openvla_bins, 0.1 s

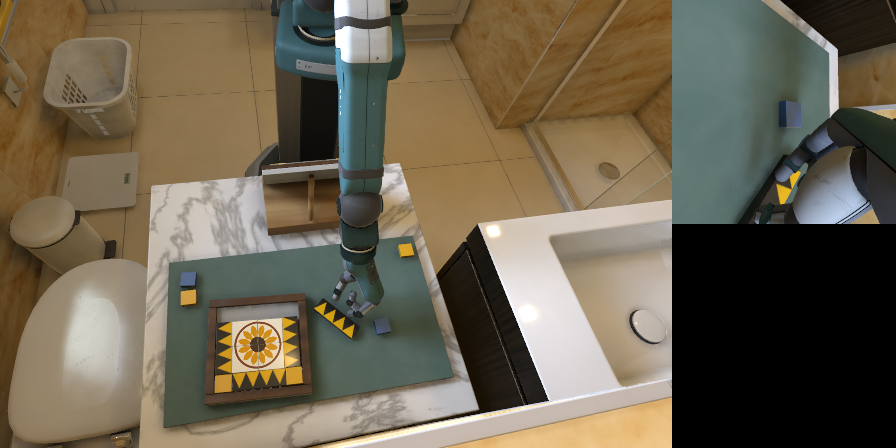R 17 162 807, -53 57 63, 70 71 -7, 15, tips 15 27 125, 15 71 126, 6 44 75. Base. Camera 822, 9 -49 -87

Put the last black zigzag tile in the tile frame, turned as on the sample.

127 128 127 130 140 136 68 128 128 128 128 127 128 128 128 128 128 128 128
